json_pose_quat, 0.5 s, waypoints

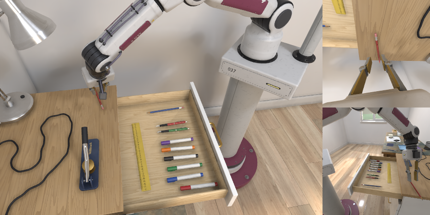R 534 -447 159, -23 -44 -87, 90 -43 -2, 34. Camera 971 168 804, -56 -39 -73, -58 81 1
{"arm": {"position": [0.534, -0.447, 0.159], "rotation": [0.130, 0.816, 0.516, -0.225], "gripper": 0.034}}

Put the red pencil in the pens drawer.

{"arm": {"position": [0.530, -0.475, 0.154], "rotation": [0.127, 0.835, 0.489, -0.216], "gripper": 0.037}}
